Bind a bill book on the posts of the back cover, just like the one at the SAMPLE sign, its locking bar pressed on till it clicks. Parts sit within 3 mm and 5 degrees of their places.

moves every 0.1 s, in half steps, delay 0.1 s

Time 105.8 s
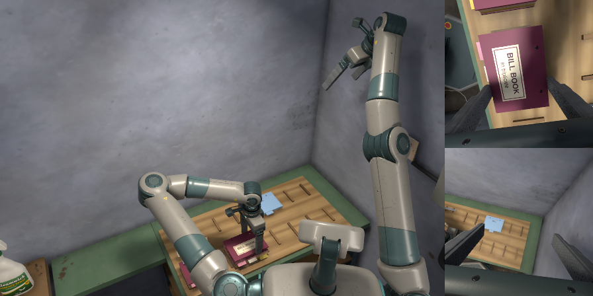C538 R593663544470586542585504553128e603663454 L514808493500600501457499590104e432723483

L502520499
L501520498
L501514496
hold
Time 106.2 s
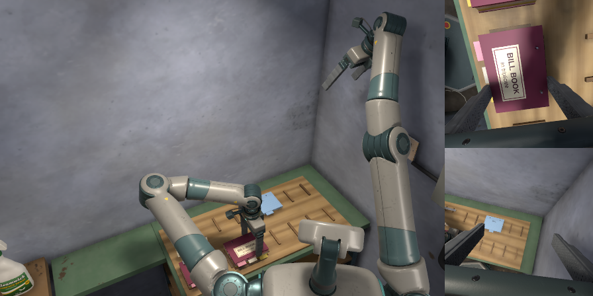C538 R593663544470586542585504553128e603663454 L514811493500600501457499590104e432725484

hold
hold
L501498498500500500517
hold
hold
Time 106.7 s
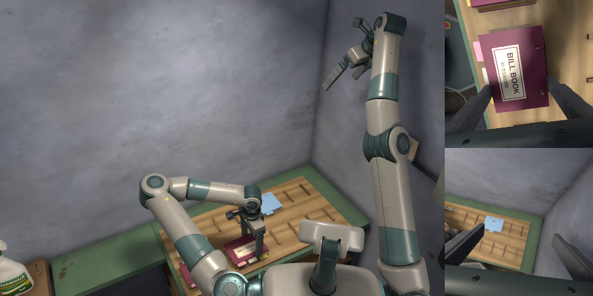C538 R593663544470586542585504553128e603663454 L514812493500600501458499591106e432726484

hold
L502482499
L501454498
L479434507
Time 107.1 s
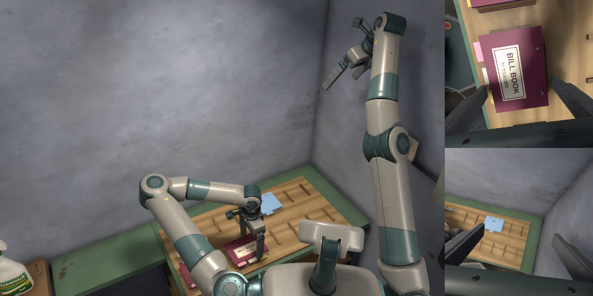C538 R593663544470586542585504553128e603663454 L514811493500600501458499591121e432726484

L441434518e445476447
L404450531e417494426
L378470540e406514415
L369484543e408526413
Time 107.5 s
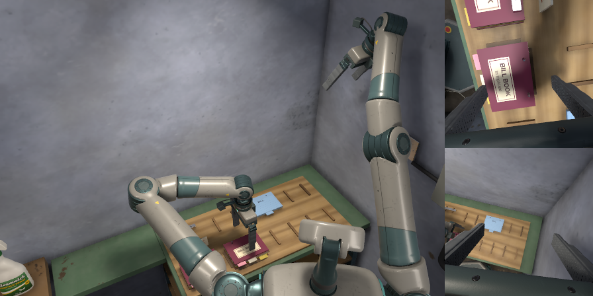C538 R593663544469586542585505553128e603663454 L504801496500600501458499591121e424722477

L366492547e418532416
L366494545e428532419
L366494545e437532423
L364494544e447532431
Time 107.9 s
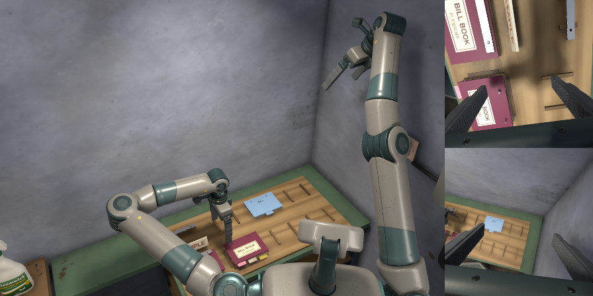C538 R593663544470586542585504553128e603663454 L482800504501600501458500591121e410727463

L364494546e456528437
L364496544499500502500e466522446
L366496545
L378494540
